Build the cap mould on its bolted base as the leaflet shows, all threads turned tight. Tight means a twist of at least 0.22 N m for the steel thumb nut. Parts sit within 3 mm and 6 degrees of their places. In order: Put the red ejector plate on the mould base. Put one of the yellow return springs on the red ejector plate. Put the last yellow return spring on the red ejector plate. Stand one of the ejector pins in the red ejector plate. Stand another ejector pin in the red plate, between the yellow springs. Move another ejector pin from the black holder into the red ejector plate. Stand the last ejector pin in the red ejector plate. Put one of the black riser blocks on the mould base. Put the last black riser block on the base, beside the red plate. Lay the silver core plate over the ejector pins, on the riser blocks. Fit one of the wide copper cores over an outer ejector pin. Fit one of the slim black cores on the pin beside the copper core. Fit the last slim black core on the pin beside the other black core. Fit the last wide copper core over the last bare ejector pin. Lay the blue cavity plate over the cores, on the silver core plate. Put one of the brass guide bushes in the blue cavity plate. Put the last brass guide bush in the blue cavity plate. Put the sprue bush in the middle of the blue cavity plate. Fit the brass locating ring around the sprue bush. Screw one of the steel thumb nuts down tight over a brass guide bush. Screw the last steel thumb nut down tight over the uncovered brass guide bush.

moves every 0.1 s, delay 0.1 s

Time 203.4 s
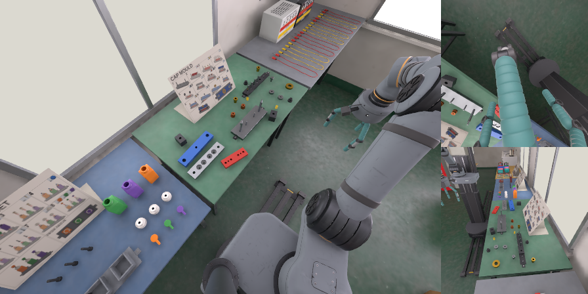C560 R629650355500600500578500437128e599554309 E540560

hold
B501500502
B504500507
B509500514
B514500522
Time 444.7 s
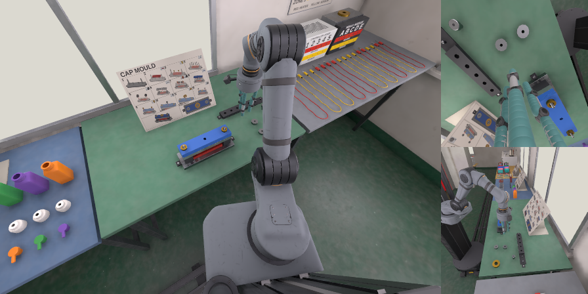C556 R533651408500600500563501422036e539552354 E492557

R535513536
R534512536503500500500
R534512536
R533512535
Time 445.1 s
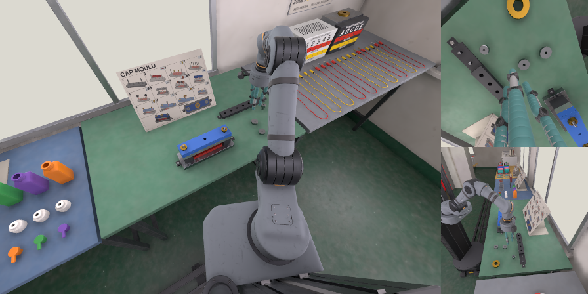C556 R549657424500600502562501422036e547565366 E492557

R529512531502500499500
R521511523
R513510515
R506511508
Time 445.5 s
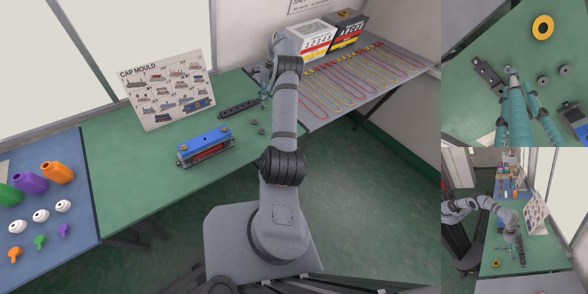C556 R561662436500600503562502422036e554582376 E492557

R502510504
hold
hold
hold
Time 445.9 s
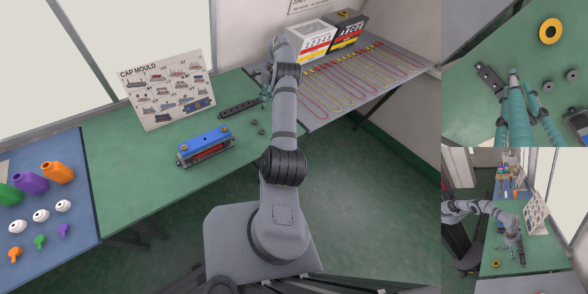C556 R563665438501600504562502422035e556587377 E492557

hold
R501505502501500500503
R503510503501500500503
R503514502
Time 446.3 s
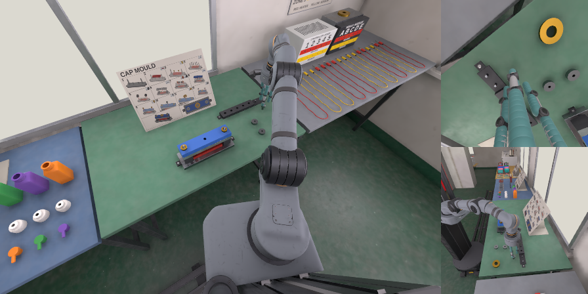C556 R563666439501600504563503422036e556587377 E492557

R502516502501500500500
R501514501
R500509500
R500504500
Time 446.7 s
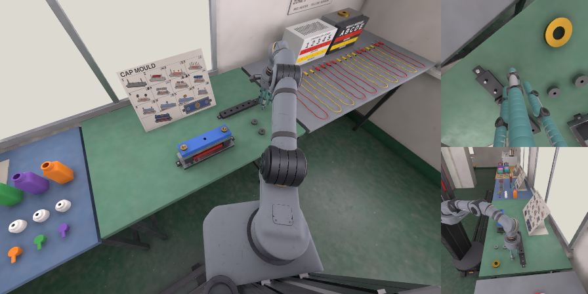C556 R563672439501600505563504422039e556589378 E492557

hold
hold
R500500500
hold
R500500500500500500479
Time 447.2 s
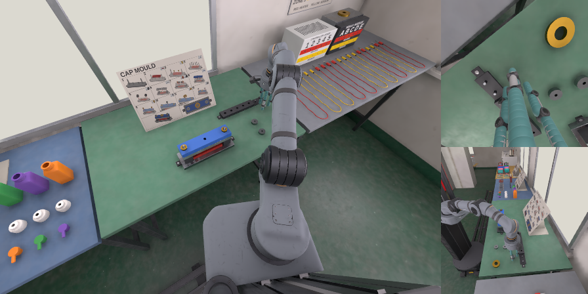C556 R564673439501600505563504422039e556589378 E492557

hold
hold
hold
hold
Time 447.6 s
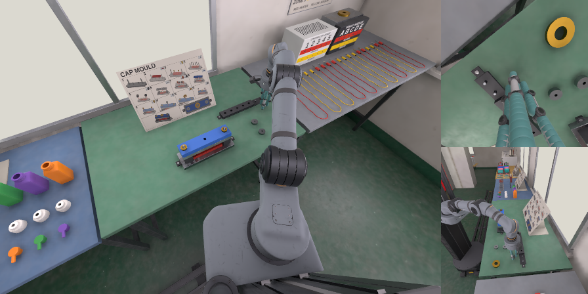C556 R564673439501600505563504422023e556589378 E492557

hold
R500500500500500500492
hold
hold
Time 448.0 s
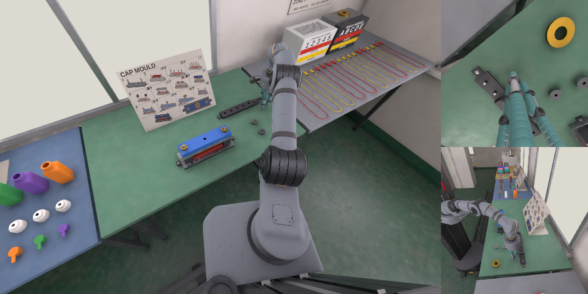C556 R564673439501600505563504422023e556589378 E492557

hold
R500499500
R500494500
R499488500
R497477498
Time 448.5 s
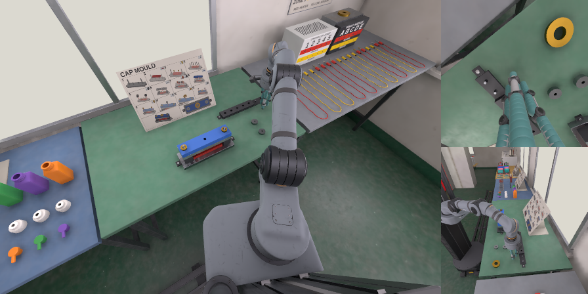C556 R563672439501600505563504422022e556589378 E492557

R493468494
R485463486
R476464477
R467471470
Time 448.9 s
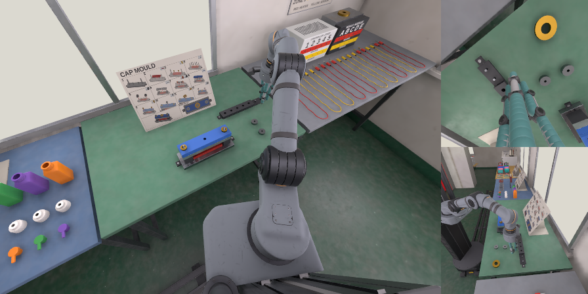C556 R559658435501600506563504422022e554578374 E492557

R463480466
R461487464498500500500
R461489463
R461490464
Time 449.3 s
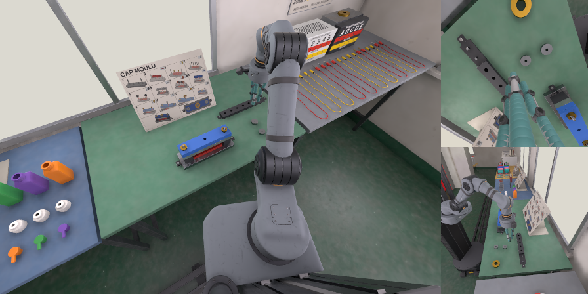C556 R543650421501600506563504422022e544559362 E492557

R460489464
R460489464
R460490464
R461490464498500501500
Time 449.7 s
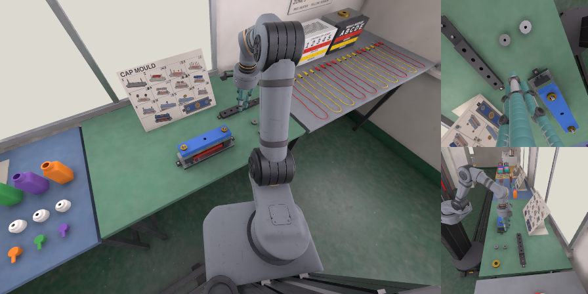C556 R526645405501600506563504422022e535548348 E492557

R461490465
R461490465e485490475
R460489464e486491475
R460489464
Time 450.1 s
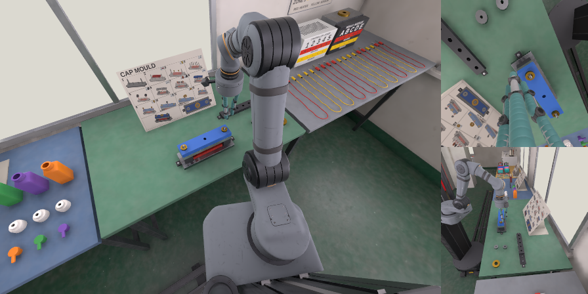C556 R509640389500600505563504422022e527542336 E492557

R461490465
R461494465
R464499467
R474510476
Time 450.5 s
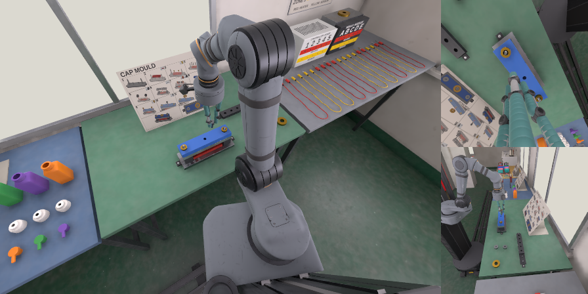C556 R492637373500600505562504422022e521539324 E492557

R484520486499500500500
R493520494
R498514498
R500506499
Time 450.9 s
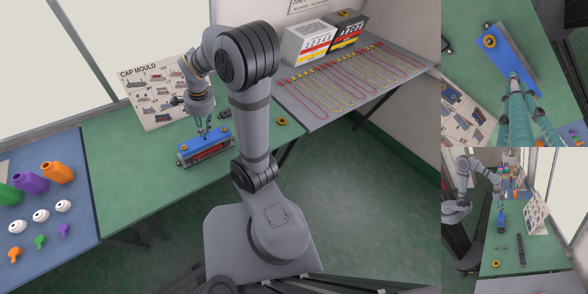C556 R486644367500600504563503422022e515539323 E492557

hold
hold
R500501500
R500503500501500499500
R500505500
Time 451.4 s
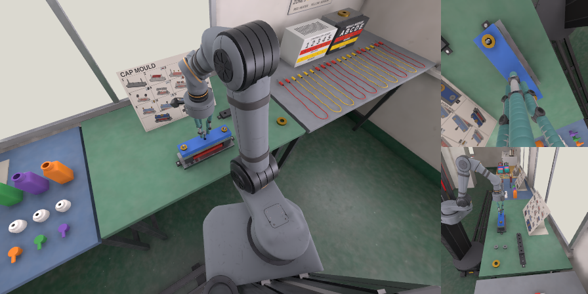C556 R486645367500600504562503422022e515540324 E492557

R500505500502500499500
R501505500502500499500
R500505500
R500506499
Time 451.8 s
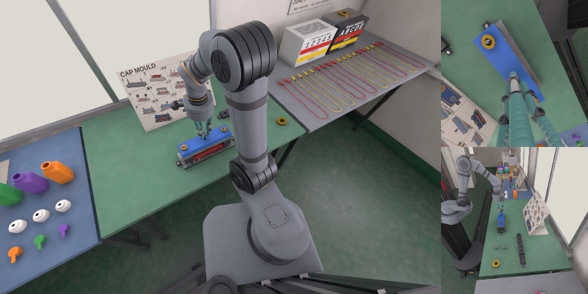C556 R486648367501600507562504422022e513540323 E492557

R500506500
R500505500
R500504500
R500505500
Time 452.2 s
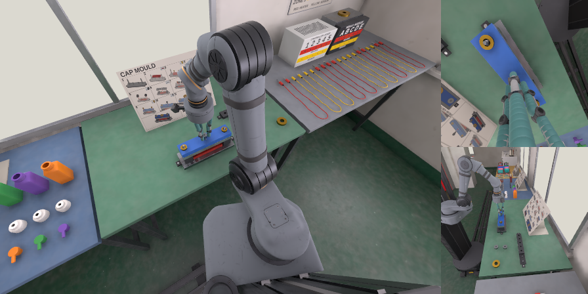C556 R486650367502600506563504422022e512540325 E492557

R500506500
R500505500
R500505500
R500505500
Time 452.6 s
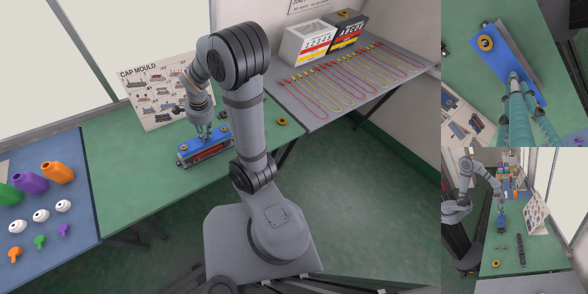C556 R486653367502600507562504422022e512541326 E492557

R500504500
R500500500
hold
hold
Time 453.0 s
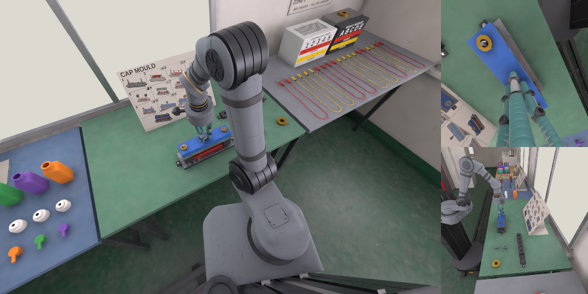C556 R486654367501600507562504422022e511541326 E492557

hold
hold
hold
R500500500500500500540
R499500500500500500540
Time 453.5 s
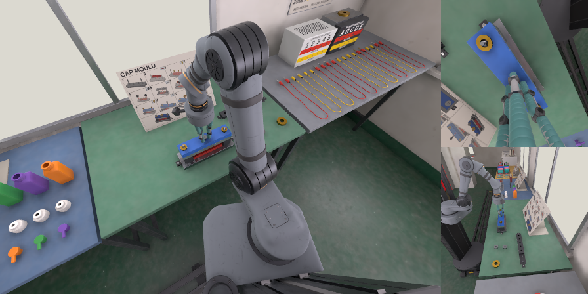C556 R486654367501600507563504422023e511541326 E492557

R499500500500500500540
R500500500500500500537
hold
hold
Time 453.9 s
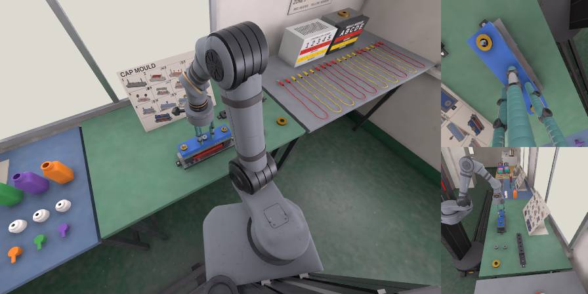C556 R486654367502600507563504422051e511541326 E492557

hold
hold
hold
R500496500
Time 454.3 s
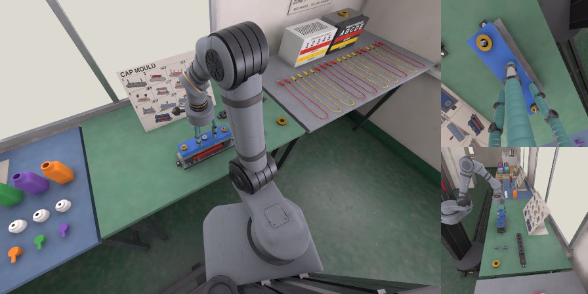C556 R486654367501600507562504422067e511541326 E492557

R500491501
R504484502
R509478504
R523484511
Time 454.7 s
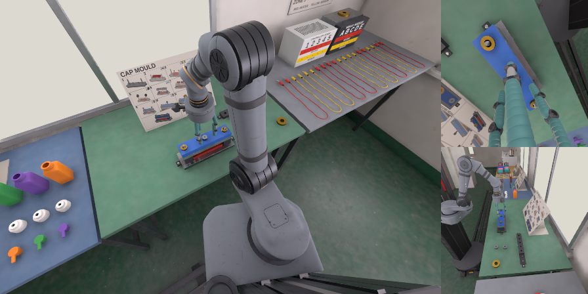C556 R487648367501600507562504422067e513540324 E492557

R539497518
R548505522499500500500
R549507523
R549507523499500500500
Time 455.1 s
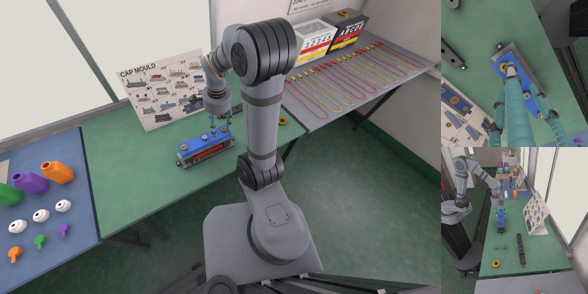C556 R504647376501600506563504422067e522539326 E492557

R548507522499500500500
R549508523499500500500
R549508523
R549507523500500500500
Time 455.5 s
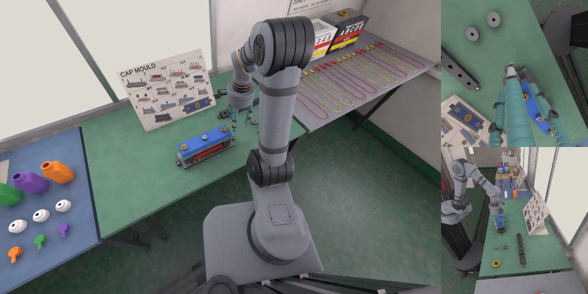C556 R525650386501600504563502422067e533542335 E492557

R548507522499500500500
R548507522
R549507523
R549507523500501500500
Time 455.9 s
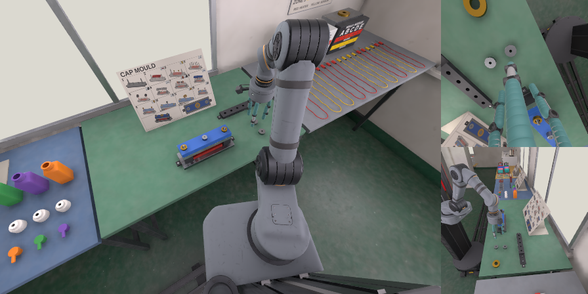C556 R547653396501600502563501422067e544546345 E492557

R548507522
R548508523500500500500
R548508523
R548508522500500500500
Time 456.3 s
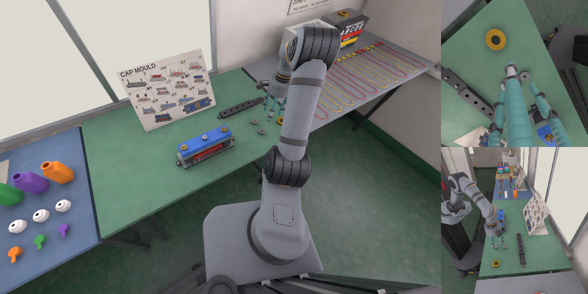C556 R568657407500600501563500422067e557553354 E492557

R546509521
R534514516500500500500
R521518510
R510517506501500499500
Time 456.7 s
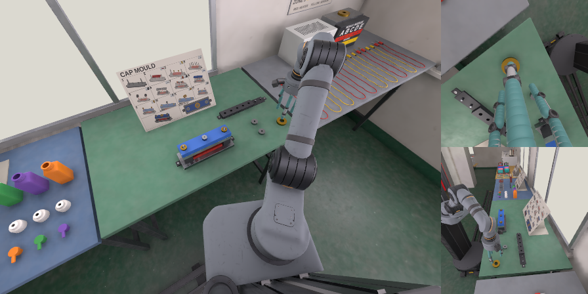C556 R585662415499600499563500422067e569564362 E492557

R504513503
R500508501
hold
hold
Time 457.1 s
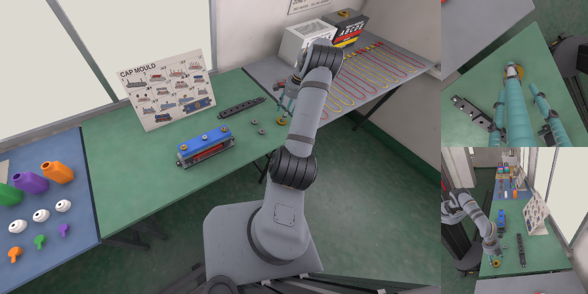C556 R587667416500600500563500422067e571568365 E492557

hold
R500504500
R500509500
R501516499
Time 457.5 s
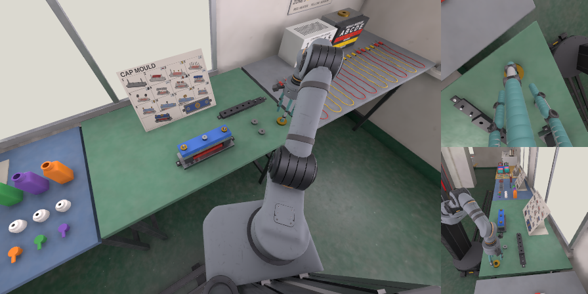C556 R587668416500600500563500422067e571568365 E492557

R501520499
R501518500
R500514500
R499510500500500500500
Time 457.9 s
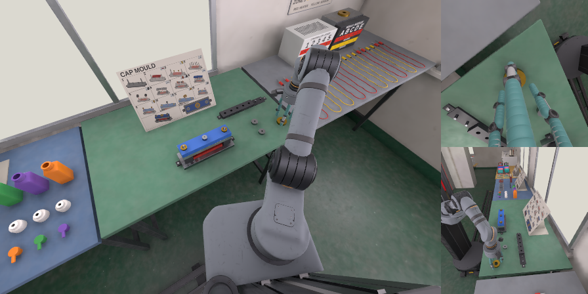C556 R587676416500600500562500422067e572572367 E492557

R499507500
R500504501
hold
hold
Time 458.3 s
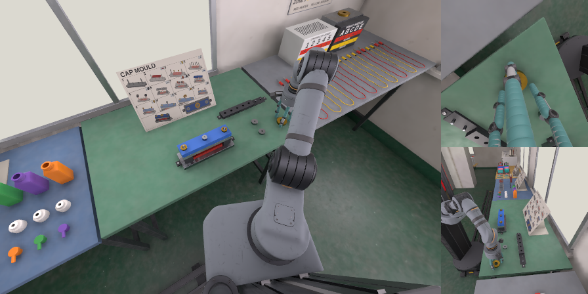C556 R587679416500600500562500422067e572573368 E492557

hold
R500500500500500500477
hold
hold
hold
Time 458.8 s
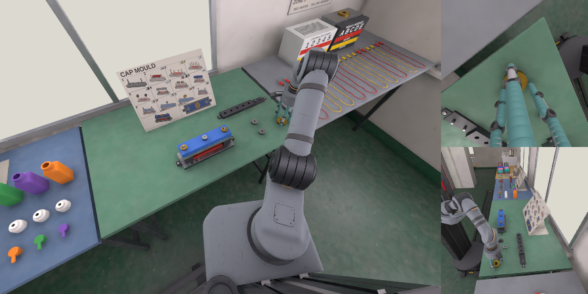C556 R587679416500600500562500422056e572573368 E492557

hold
hold
hold
R500500500500500500492
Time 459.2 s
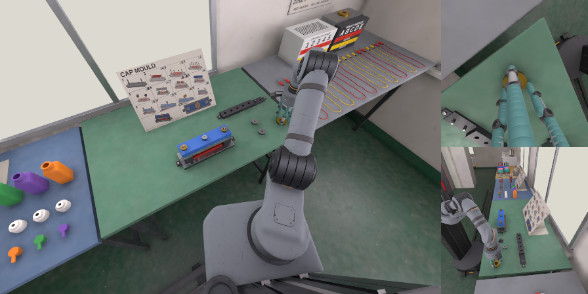C556 R587679416500600500562500422050e572573368 E492557

R500499500
hold
R500496500
R500492500
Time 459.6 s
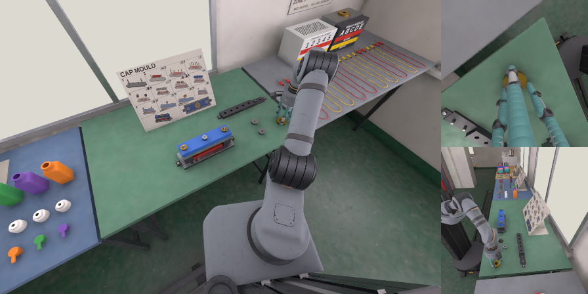C556 R587678416500600500562500422050e572573368 E492557

R500483500
R500472500
R498461499
R495453497
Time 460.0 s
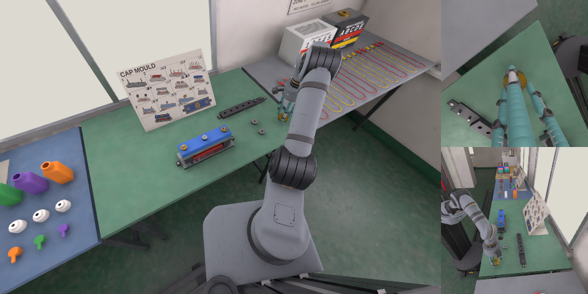C556 R587669416500600500563500422050e572570366 E492557

R485454493
R473460487
R462472482
R455484479
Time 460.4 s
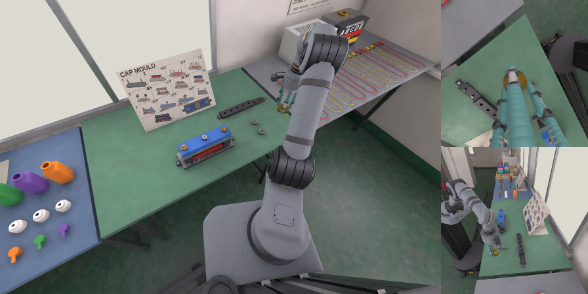C556 R578650412500600501562501422050e566559358 E492557

R451493478
R451496478
R451497477
R452497477
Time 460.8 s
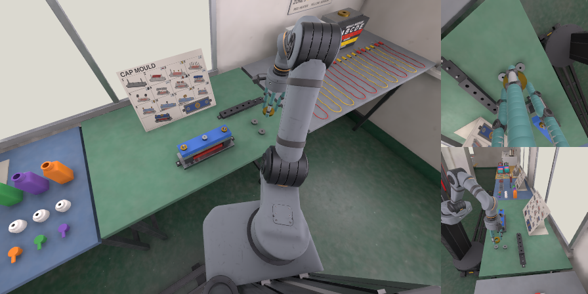C556 R558647402501600501562500422050e554549349 E492557

R452497477
R452497477
R452497478e479492483
R452497478500500501500
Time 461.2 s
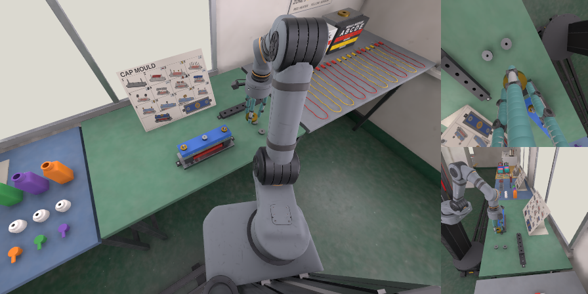C556 R537646391500600501562500422050e542544341 E492557

R452497477
R451497477
R451497478
R452497478
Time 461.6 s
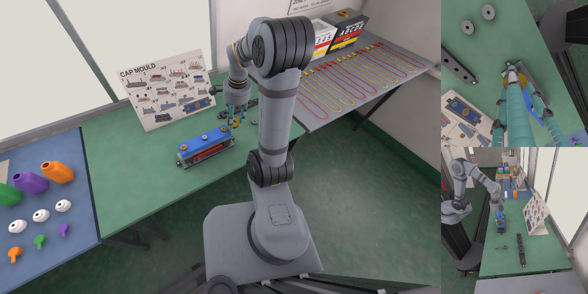C556 R515645381500600501562501422050e532541333 E492557

R453497478
R453497478
R457498480
R465501484
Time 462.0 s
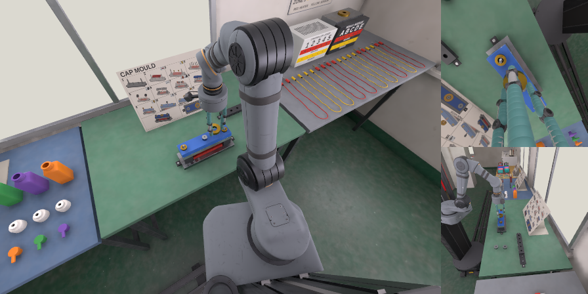C556 R495644371500600501562501422050e521540327 E492557

R477504489
R489508495
R496508498
hold
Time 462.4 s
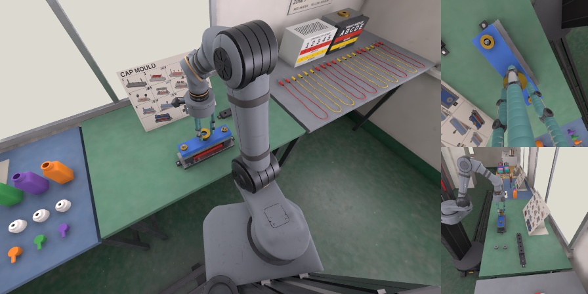C556 R486647367500600501562501422050e515540326 E492557

hold
hold
R501501500
R501503501
